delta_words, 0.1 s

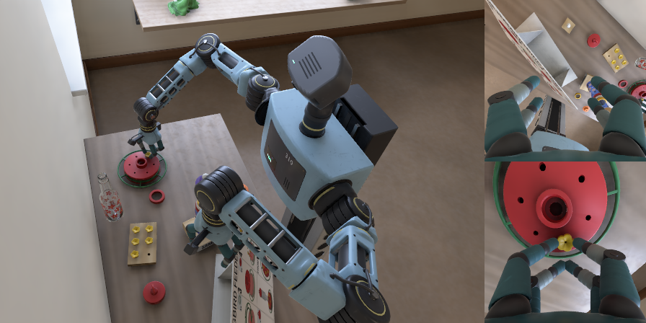R -248 1112 936, 0 100 0, -77 0 64, 18, tips 19 -16 130, 19 18 130, -19 6 127, -19 -6 127. L 12 753 369, 0 100 0, -81 0 58, 72, tips 19 44 131, 19 -44 131, -19 -44 131, -19 44 131. Base. Camera 1162, 8 77 63, 99 -10 0

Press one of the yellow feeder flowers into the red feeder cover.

R right 1 down 10 tipaway 0 close 15t500513495i500477490m500490495r500510495 L left 1 close 1t500500500i500500500m500500500r500500500 B500500500
